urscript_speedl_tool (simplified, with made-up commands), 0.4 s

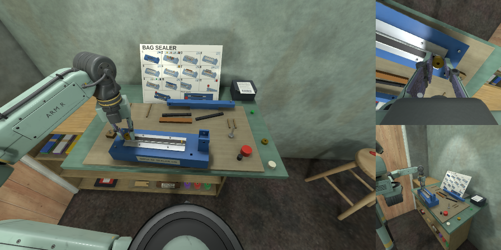R -224 409 343, 0 100 -1, -96 0 -29, 24. Base. Camera 519, 0 73 69, 100 0 0

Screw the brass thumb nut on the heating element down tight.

speedl(in_tool([0.000, 0.001, 0.000, 0.00, 0.00, 0.45]), a=5)
rq_move(223)
set_base([0.000, 0.000, 0.000])
